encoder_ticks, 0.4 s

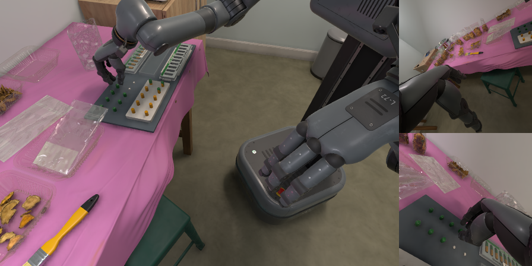R joints 36 24 -29 81 3 -86 67, 684 -235 780, 1 -1 -100, 81 -59 1, 13, tips 16 32 124, 25 61 125, 6 62 125, -13 40 66. L joints 10 19 3 144 19 -115 17, 449 274 935, 0 0 -100, -100 0 0, 96, tips 17 13 122, 29 -106 123, 6 -107 125, -18 -107 121. Torso joints 556. Camera 652 367 1206, -24 -58 -78, -93 37 1
2454,2321,1722,2969,2084,1068,2807,13,16,32,124,25,61,125,6,62,125,-13,40,66,2167,2268,2081,3684,2262,737,2244,96,17,13,122,29,-106,123,6,-107,125,-18,-107,121,556

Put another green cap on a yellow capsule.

2447,2318,1716,2956,2078,1085,2813,13,16,32,124,25,61,125,6,62,125,-13,40,66,2167,2268,2081,3684,2262,737,2244,96,17,13,122,29,-106,123,6,-107,125,-18,-107,121,557
